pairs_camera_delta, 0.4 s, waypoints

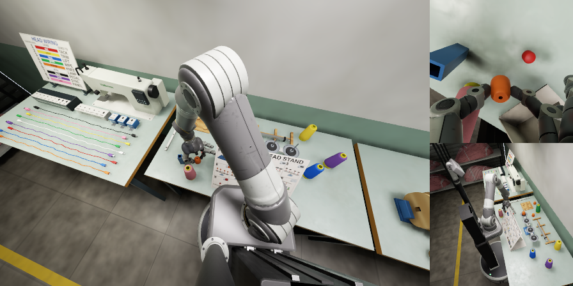R -104 92 848, 11 62 78, 88 -42 21, 31, tips 0 -30 175, 30 113 167, 0 25 178, -30 112 167. Base. Camera 1567, 0 -51 -86

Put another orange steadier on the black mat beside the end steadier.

position x=+50 y=-80 z=-57 rotation rx=+0.0 ry=-0.3 rz=-0.6 grip=-14 thumb thumb_x=+0 thumb_y=+15 thumb_z=-5 index index_x=+0 index_y=-14 index_z=+9 middle middle_x=+0 middle_y=-21 middle_z=-8 ring ring_x=+0 ring_y=-13 ring_z=+7 | base forward=+0 left=+0 turn_left=+0.0
